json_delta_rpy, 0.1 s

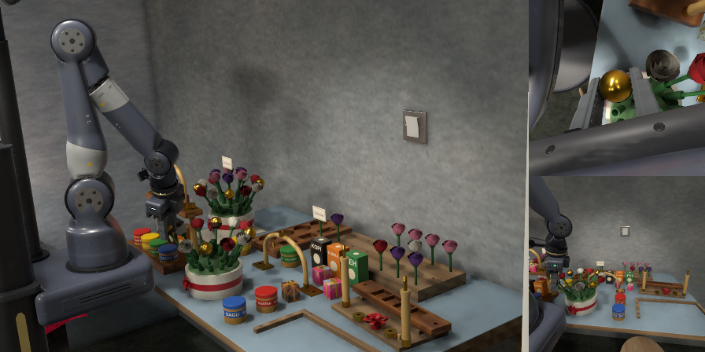R 248 -11 990, 12 29 -95, 87 43 24, 30. Base. Camera -514 -1550 1557, 56 79 -25, 81 -59 -7

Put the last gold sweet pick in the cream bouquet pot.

{"arm": {"position": {"x": 0.9, "y": -0.5, "z": -2.2}, "rotation": {"roll": 0.1, "pitch": -0.2, "yaw": 0.0}, "grip": 0.23}}
